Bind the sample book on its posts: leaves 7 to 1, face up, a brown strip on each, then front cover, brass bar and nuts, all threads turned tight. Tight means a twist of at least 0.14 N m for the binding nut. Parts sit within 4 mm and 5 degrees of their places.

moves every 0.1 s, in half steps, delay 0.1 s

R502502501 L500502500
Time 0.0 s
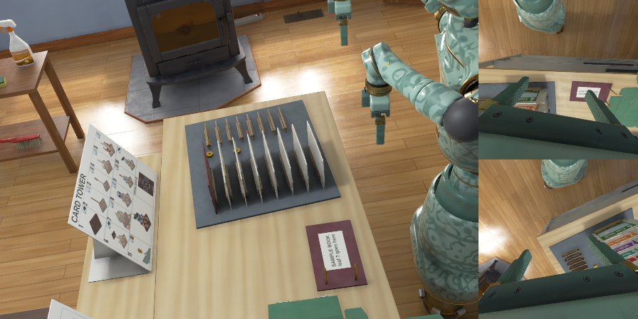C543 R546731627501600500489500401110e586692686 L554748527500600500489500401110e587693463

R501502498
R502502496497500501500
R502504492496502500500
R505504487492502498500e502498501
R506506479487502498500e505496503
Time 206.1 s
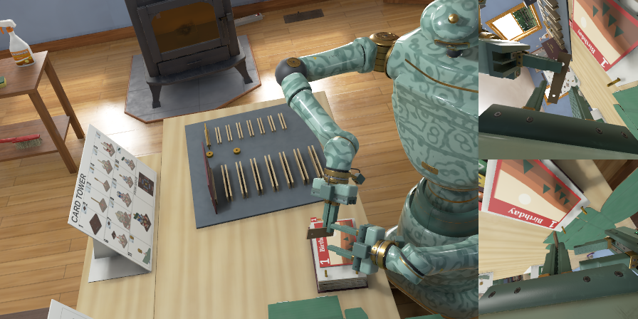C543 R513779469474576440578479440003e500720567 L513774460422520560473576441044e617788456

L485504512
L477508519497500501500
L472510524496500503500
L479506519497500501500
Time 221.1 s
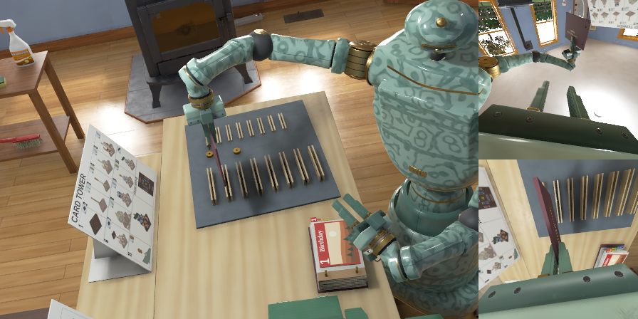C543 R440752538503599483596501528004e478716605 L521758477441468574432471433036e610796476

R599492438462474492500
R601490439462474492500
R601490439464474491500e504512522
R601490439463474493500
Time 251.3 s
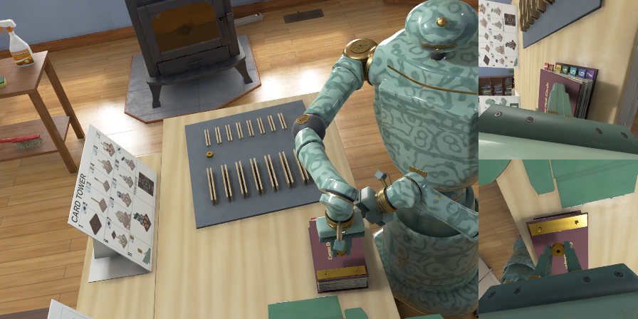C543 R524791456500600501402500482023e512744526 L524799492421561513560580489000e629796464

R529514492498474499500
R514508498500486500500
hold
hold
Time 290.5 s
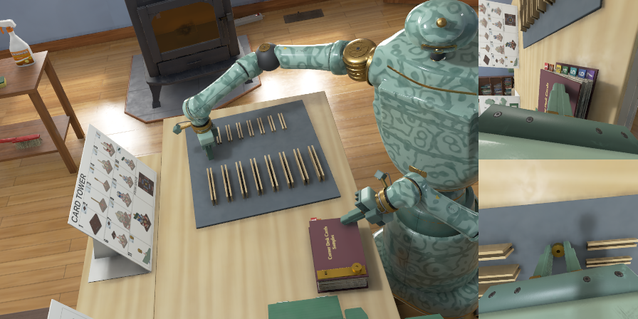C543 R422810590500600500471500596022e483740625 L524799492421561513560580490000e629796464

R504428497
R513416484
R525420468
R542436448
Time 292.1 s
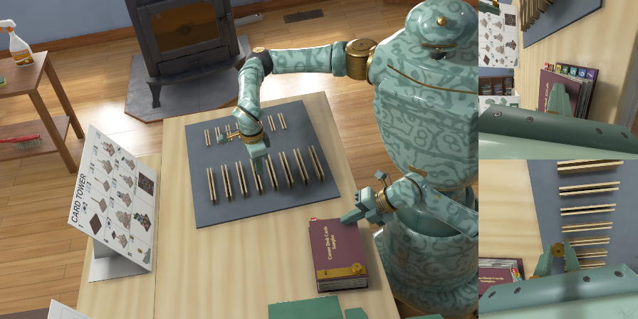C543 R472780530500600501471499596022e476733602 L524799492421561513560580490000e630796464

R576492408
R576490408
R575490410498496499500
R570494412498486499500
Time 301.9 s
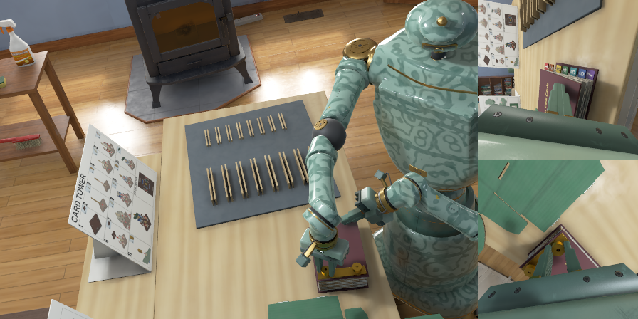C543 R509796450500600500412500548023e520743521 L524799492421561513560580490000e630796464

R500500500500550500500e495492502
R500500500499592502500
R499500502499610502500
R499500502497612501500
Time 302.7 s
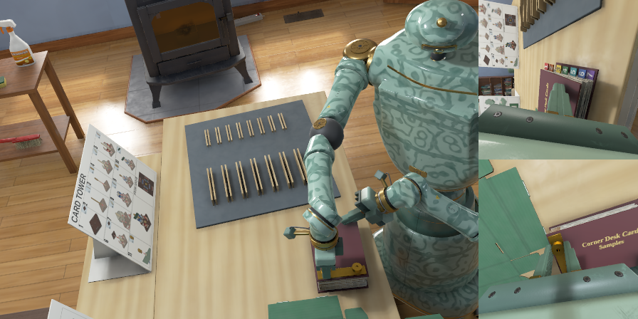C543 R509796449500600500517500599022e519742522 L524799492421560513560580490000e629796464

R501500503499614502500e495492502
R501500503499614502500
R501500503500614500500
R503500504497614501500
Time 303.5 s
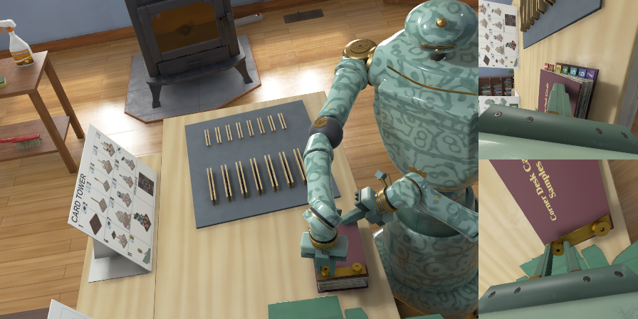C543 R509797449500600500594500467022e519741522 L524799492421560513560580490000e629796464

R504500502497614501500
R504500502497614501500
R504500502498614499500
R504500500498612499500
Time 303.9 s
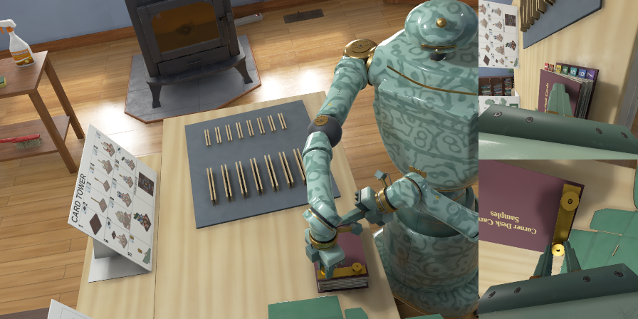C543 R509797450499600500535500406022e518740522 L524799492421561513560580490000e629796464

R504500500498614499500
R503500499498606499500e503490499
R503500499497564501500
R503500499499522502500
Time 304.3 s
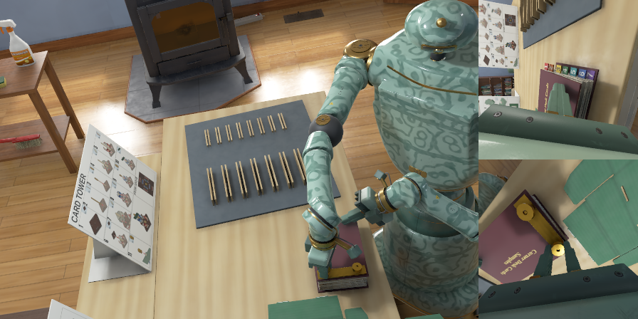C543 R509797450500600501453501412022e519739521 L524799492421561513560580490000e629796464

hold
hold
R504500497500452500511
R504500497501404498500
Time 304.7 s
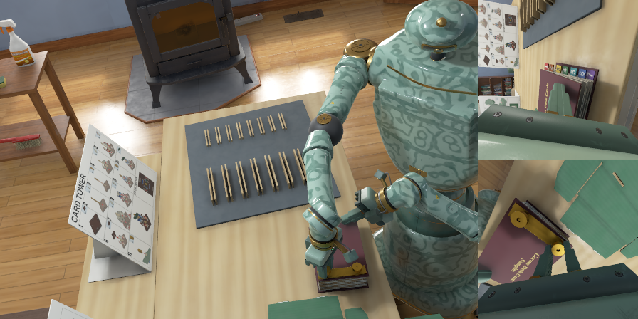C543 R509797450500600500444500417022e519738521 L524799492421561513560580490000e629796464

R503500499501388498500
R500502500500388500500
R497504501500388500500
R500504500502388501500
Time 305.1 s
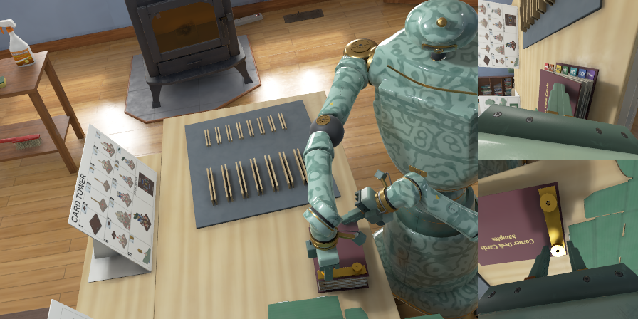C543 R510796449500600499530499405033e519740522 L524799492421560513560580490000e629796464

R502502501502390501500
R502502501502388501500e497498501
R499502502500388500500
R499502502501388498500
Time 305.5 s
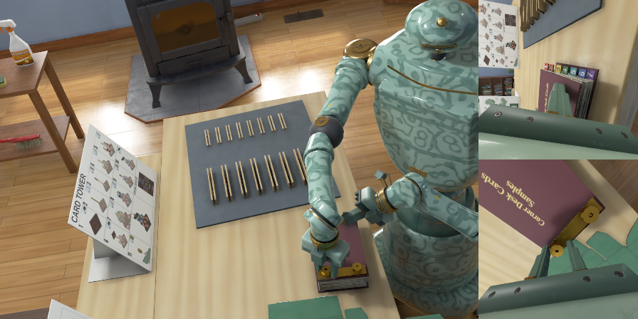C543 R510796449500600500587500450033e519740522 L524799492421560513560580490000e629796464

R499502502503390499500
R500502500502390501500
R501502498502388501500
R498502499502388501500
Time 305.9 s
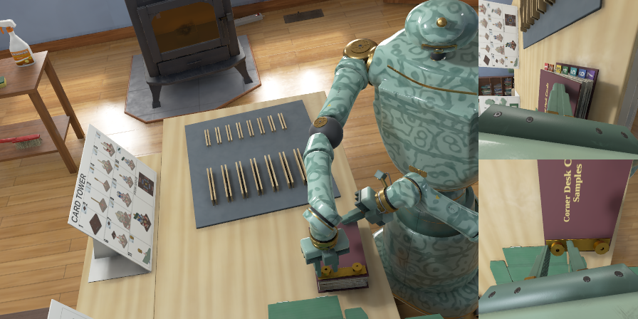C543 R510796450500600500594500533033e519741522 L524799492421560513560580490000e629796464

R500502500501388498500
R500502500501390498500
R498502499500388500500e497496501
R500502500500388500500
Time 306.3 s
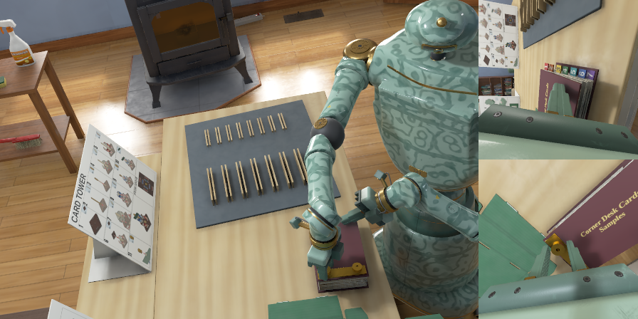C543 R510796449501600500537500593033e520742521 L524799492421561513560580490000e629796464

R500502500502388501500
R500504500502390501500
R500502500500388500500
R498502499500396500500
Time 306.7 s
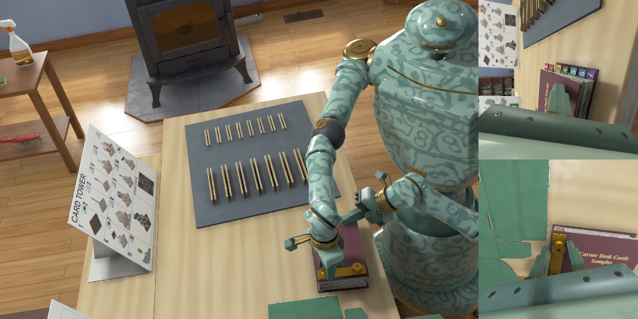C543 R510796449500600500454500589033e520742521 L524799492421560513560580490000e629796464

R498502499500436500500
R503502499500478500467
R500502500
hold
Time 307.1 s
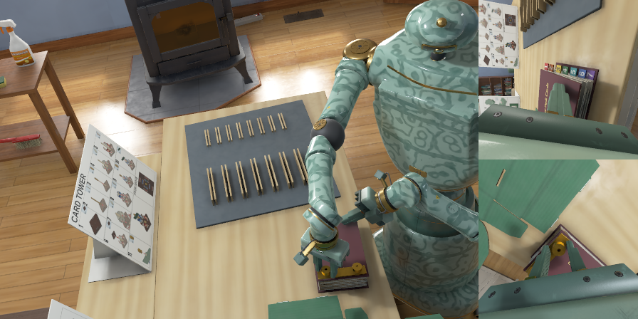C543 R509796449500600500417500555023e519743521 L524799492421560513560580490000e629796464

hold
R500502500500508500500
R500502500500548500500
R500502500500592500500
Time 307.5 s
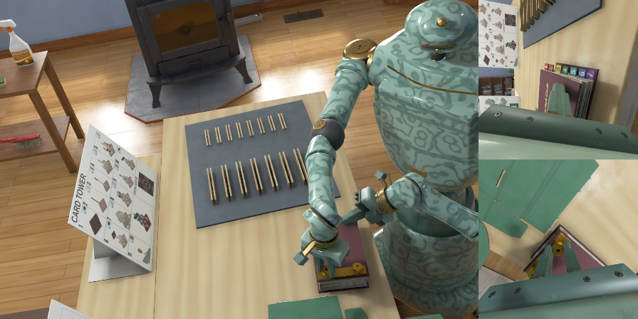C543 R509796449500600499418500557022e520743521 L524799492421561513560580490000e629796464

R500502500500610500500e499490502
R500502500497612501500
R500502500497612501500
R500502500498614499500
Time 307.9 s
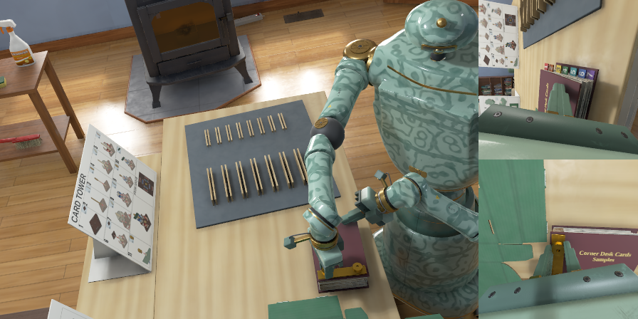C543 R509796449500600500481500598022e519742521 L524799492421560513560580490000e629796464

R502502501498614499500
R502502501499612502500
R502502501499612502500
R502502501497612501500
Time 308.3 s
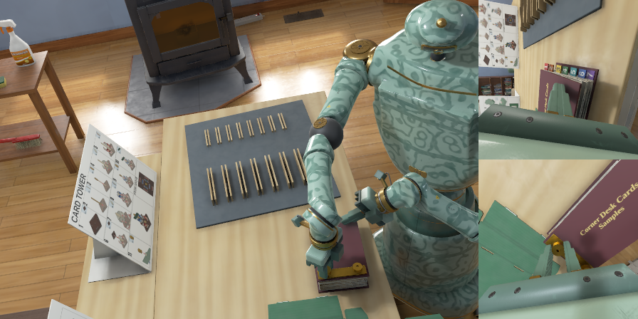C543 R509796449500600500563500578022e519742521 L524799492421561513560580490000e629796464

R502502501497612501500e497490501
R502502501498612499500
R502502501498612499500
R503502499500614500500
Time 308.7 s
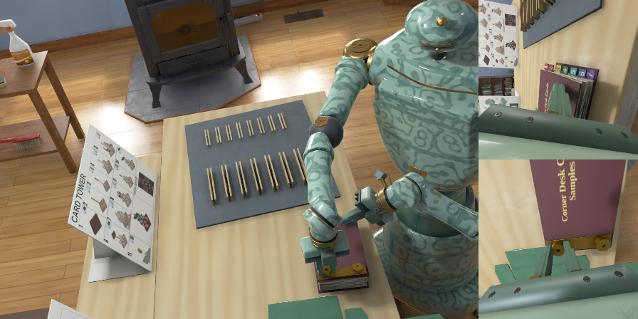C543 R510796449500600500600500493022e519740522 L524799492421560513560580490000e630796464

R501502498500612500500
R501502498497612501500
R500502500497612501500
R500502500498612499500
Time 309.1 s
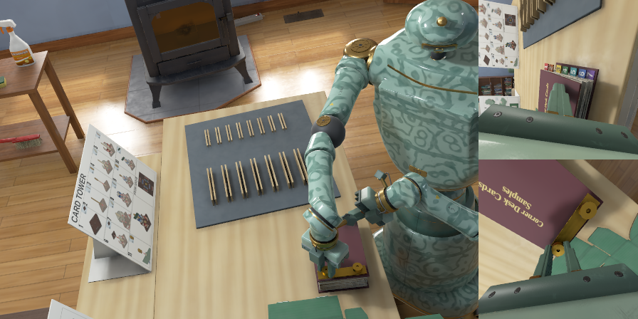C543 R510796449500600500567500426022e519740521 L524799492421560513560580490000e630796464

R501502498498612499500e498490499
R501502498497612501500
R501502498497612501500
R501502498497606501500
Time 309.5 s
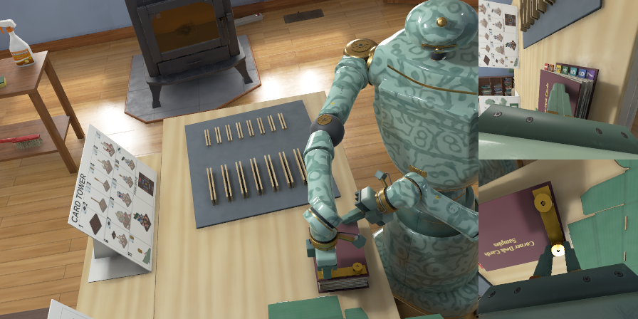C543 R510797449500600500488500401022e519739521 L524799492421560513560580490000e630796464

R501502498499564502500
R501502498500522500500
hold
hold
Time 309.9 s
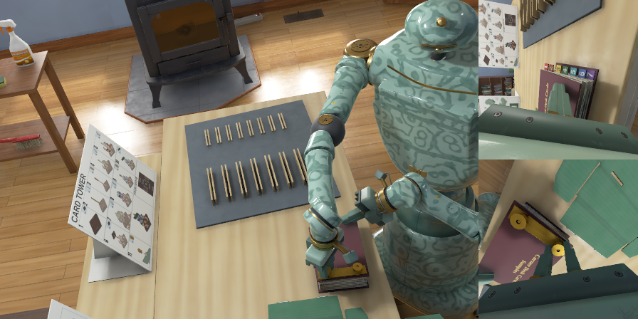C543 R510797449500600500441501419022e520739521 L524799492421561513560580490000e630796464

R498502499497452501511
R498502499499404502500
R497504501500388500500
R500504500502388501500
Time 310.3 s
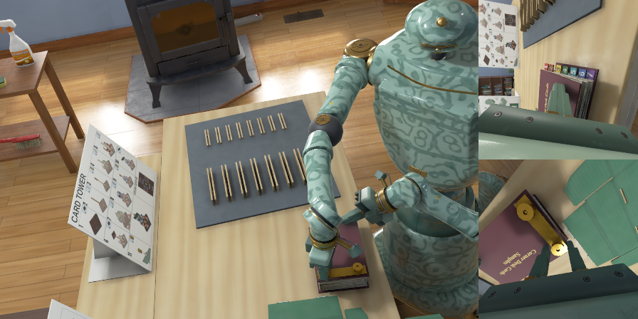C543 R509797449500600499473499404033e519739522 L524799492421561513560580490000e630796464

R499502502502388501500
R502502501503388499500e499498502
R500502500502388501500
R500502500502390501500
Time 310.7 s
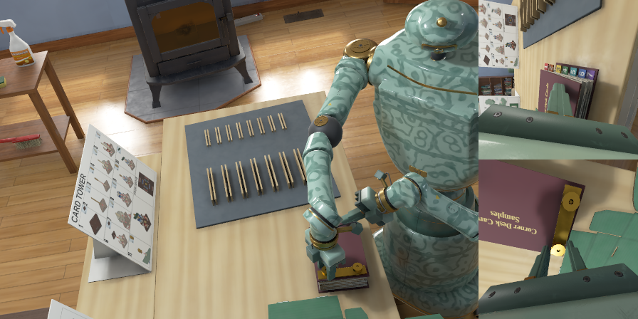C543 R509797450500600499556500417033e518740522 L524799492421560513560580490000e629796464

R499502502503390499500
R499502502503388499500
R500502500500388500500
R500502500500388500500
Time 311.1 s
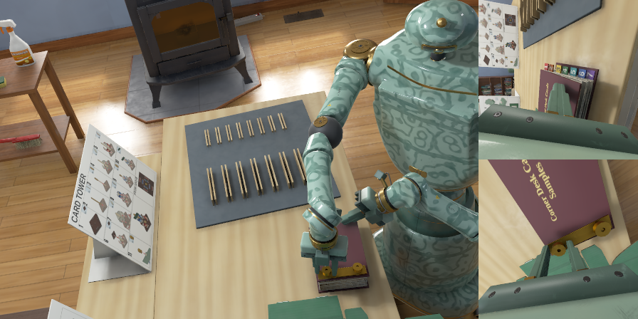C543 R509797450500600500599500487033e518741522 L524799492421560513560580490000e629796464

R499502502502390501500
R500502500502388501500e504496497
R500502500502388501500
R500502500502388501500
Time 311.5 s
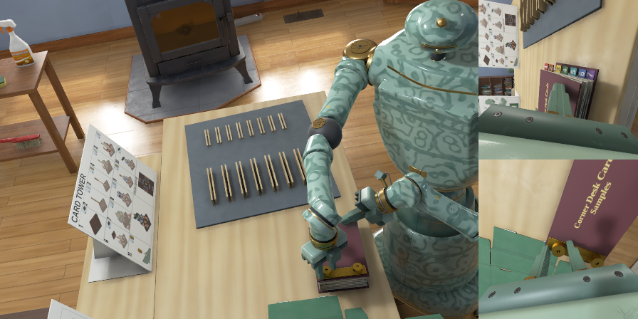C543 R509797450500600499575500566033e518742522 L524799492421561513560580490000e629796464

R500504500502390501500
R500502500502388501500
R501502498500388500500
R501502498500388500500
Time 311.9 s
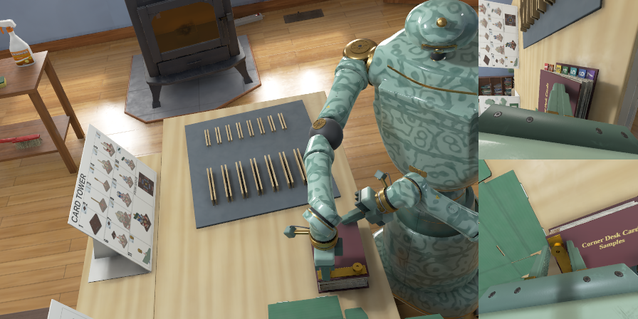C543 R509797450500600499488501599033e519743522 L524799492421561513560580490000e629796464

R498502499502388501500
R500502500502396501500
R500502500502436501500
R500502500500478500467
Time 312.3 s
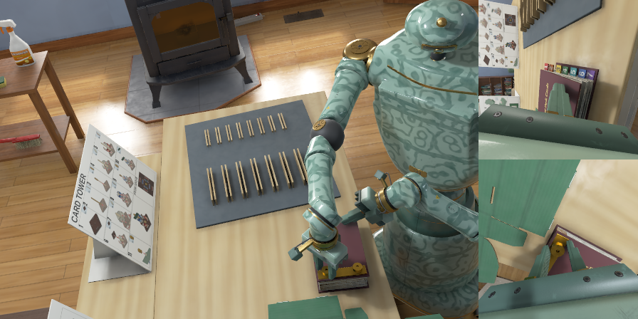C543 R509797449500600499425500566033e519744522 L524799492421560513560580490000e629796464

R500502500
hold
hold
R499502502500508500500e499492497
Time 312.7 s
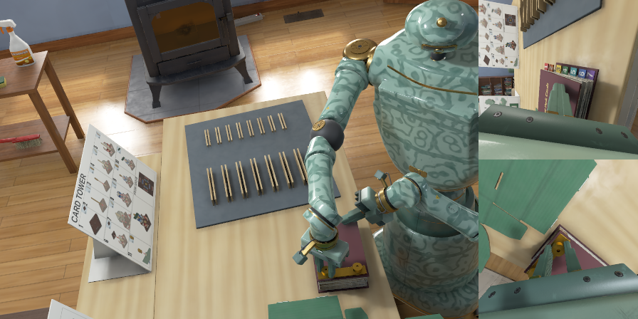C543 R509797449500600499419500559023e519744522 L524799492421560513560580490000e629796464

R499502502500548500500e500490500
R499502502500592500500
R499502502498610499500
R499502502498612499500
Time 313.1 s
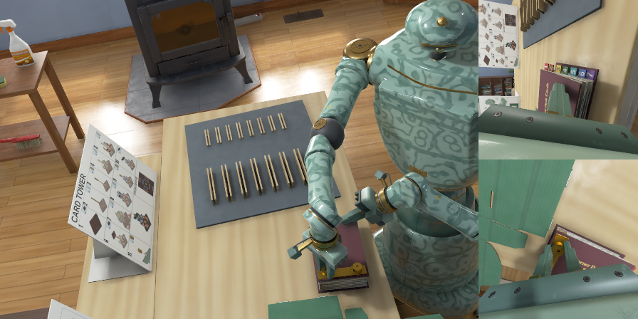C543 R509797449500600499445500583023e519742522 L524799492421560513560580490000e630796464

R499502502500612500500
R499502502500612500500
R502502501497612501500e490496502
R500502500497612501500
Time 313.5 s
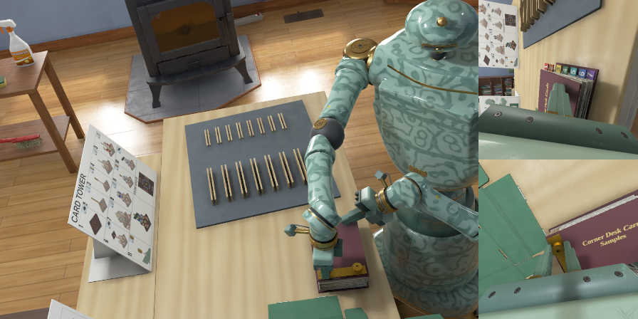C543 R509797450500600499527501596022e519743522 L524799492421560513560580490000e630796464

R500502500498612499500
R500502500498614499500
R500502500497612501500
R501502498497612501500
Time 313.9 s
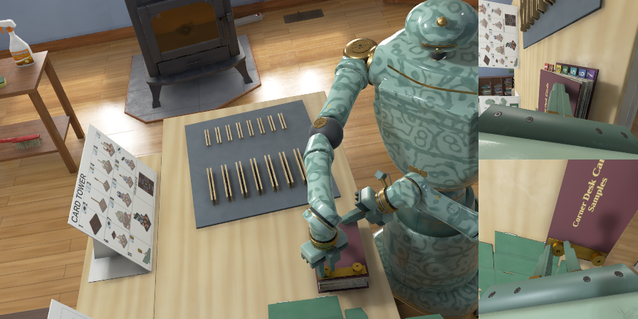C543 R509797450500600499591500542022e519742522 L524799492421560513560580490000e630796464

R501502498498612499500e499490497
R501502498498614499500
R499502497497612501500
R499502497497610501500
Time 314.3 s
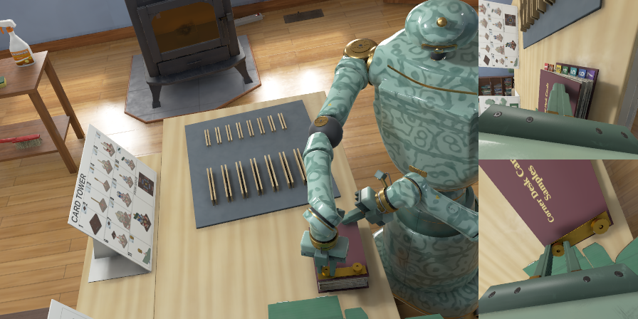C543 R510797450500600500586500449022e518741522 L524799492421560513560580490000e629796464

R499502497497610501500
R498502499497612501500
R498502499497612501500
R498502499497612501500e497490501
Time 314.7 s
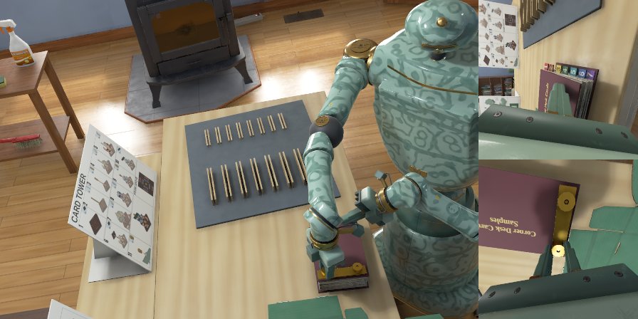C543 R510797450500600500518500402022e519740522 L524799492421560513560580490000e630796464

R498502499497612501500
R498502499497606501500
R498502499497566501500
hold
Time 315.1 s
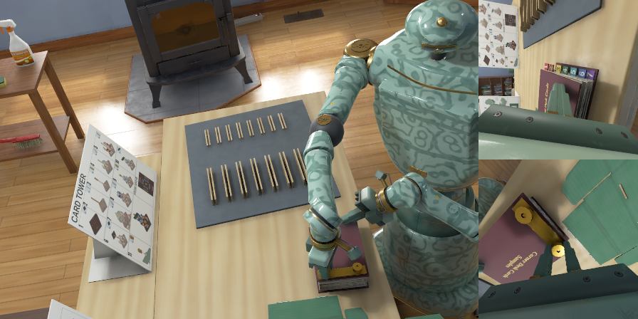C543 R510797449500600500448500414022e519739521 L524799492421560513560580490000e630796464

hold
R498502499499500502500
hold
hold
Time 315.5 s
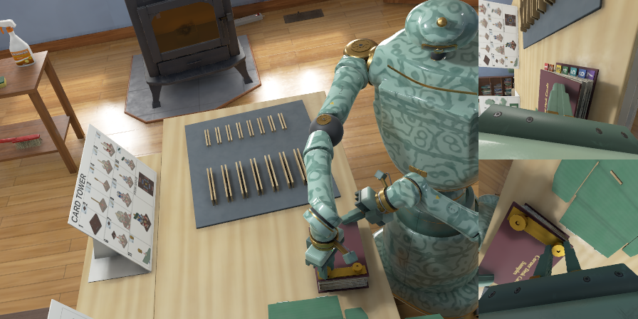C543 R510797449500600500440500420022e519739521 L524799492421560513560580490000e630796464

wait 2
R497502501500452500511
R496502503502404501500
R497502501502388501500
R500502500502390501500
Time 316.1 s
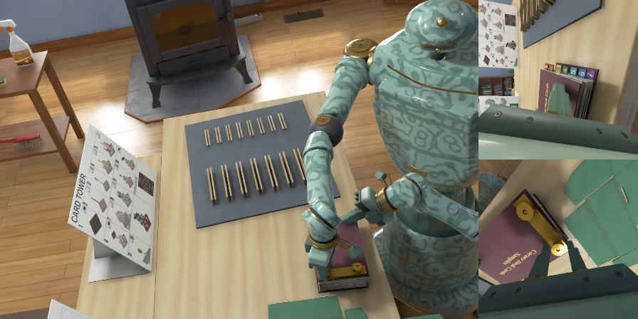C543 R509797450500600500472500404033e519740522 L524799492421561513560580490000e630796464

R502502501500388500500
R500502500500388500500e493498501
R500502500502390501500
R500502500503388499500
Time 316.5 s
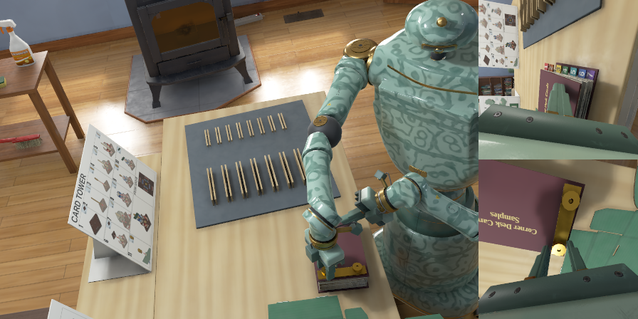C543 R509797450500600499554500416033e518740522 L524799492421561513560580490000e630796464

R502504501503388499500
R500502500502388501500
R499502502502388501500
R500502500503388499500
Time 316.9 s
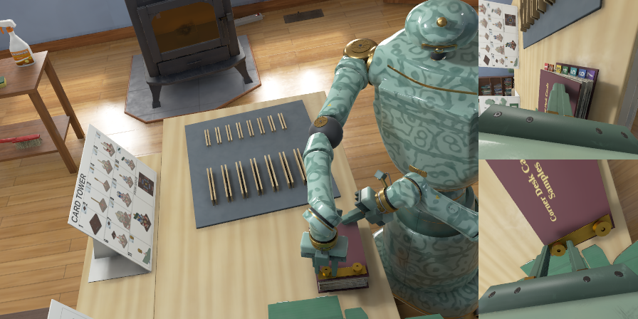C543 R509797450500600500600500496033e518742522 L524799492421561513560580490000e630796464

R500502500503388499500
R500502500502388501500
R499502502500390500500
R500502500500390500500e493500501
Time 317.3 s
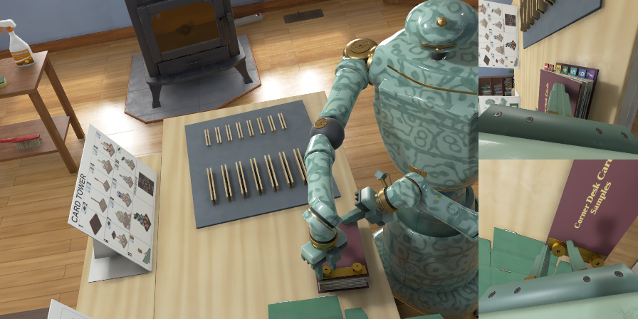C543 R509797450500600500575500566033e519742522 L524799492421560513560580490000e630796464

R500502500502388501500
R498502499502388501500
R500502500503390499500
R501502498503388499500
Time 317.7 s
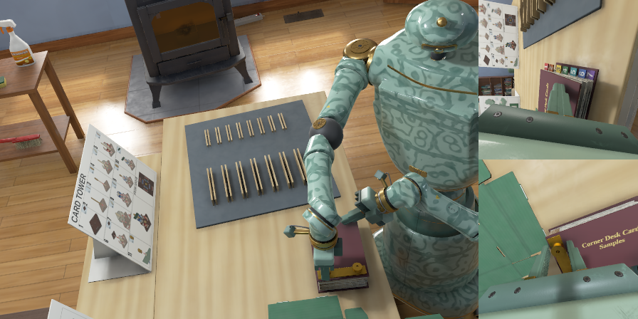C543 R509797450500600500490500599033e519743522 L524799492421561513560580490000e630796464

R500502500500388500500
R500502500500396500500
R498502499502436501500
R501502498500478500467
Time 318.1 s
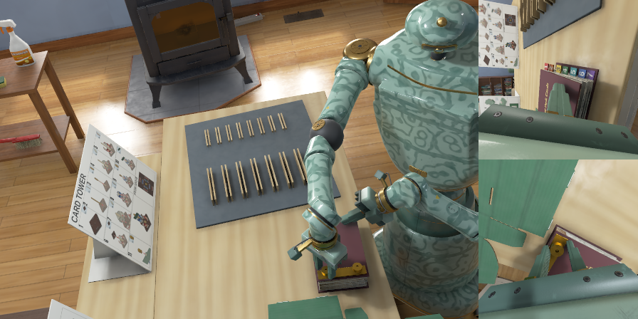C543 R509797450500600499426500567033e519744522 L524799492421561513560580490000e630796464

R500502500
hold
hold
R499502502500510500500
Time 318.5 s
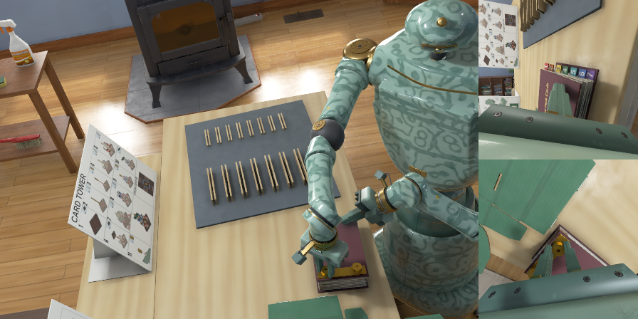C543 R509797449500600499420500560022e519744522 L524799492421560513560580490000e630796464

R499502502500548500500e498490499
R499502502500590500500
R499502502500608500500
R499502502499612502500
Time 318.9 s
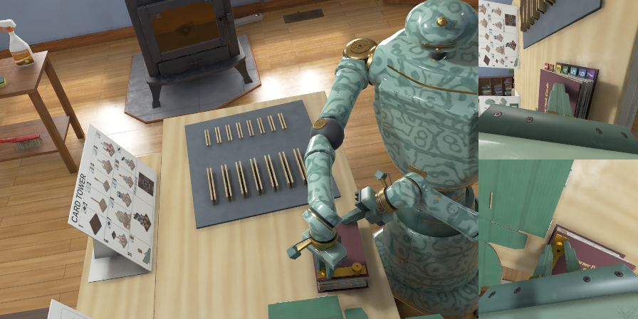C543 R509797449500600500455500589022e520742521 L524799492421560513560580490000e630796464

R499502502497614501500
R499502502497614501500
R499502502498612499500
R500502500498610499500
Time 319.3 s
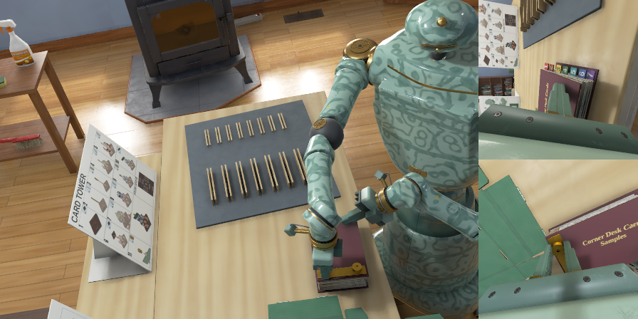C543 R509797450500600500528500596022e519742522 L524799492421560513560580490000e630796464

R500502500499612502500e497492501
R500502500499612502500
R500502500497610501500
R500502500497612501500
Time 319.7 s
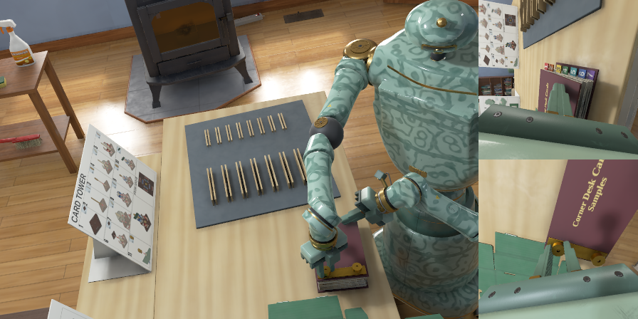C543 R509797450500600500591500542022e519741522 L524799492421560513560580490000e629796464

R500502500497612501500
R500502500499612502500
R500502500499612502500e503490499
R498502499497612501500
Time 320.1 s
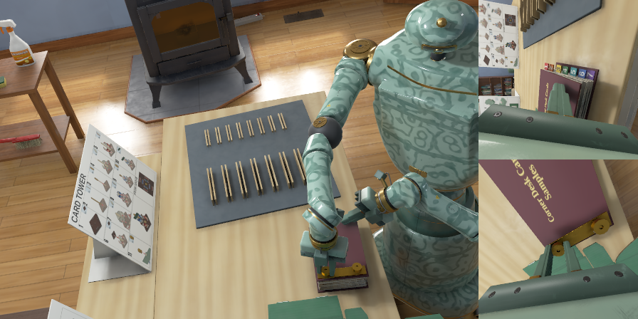C543 R509797450500600500591500459022e518741522 L524799492421561513560580490000e629796464

R498502499497612501500
R498502499497612501500
R498502499497610501500
R498502499497612501500
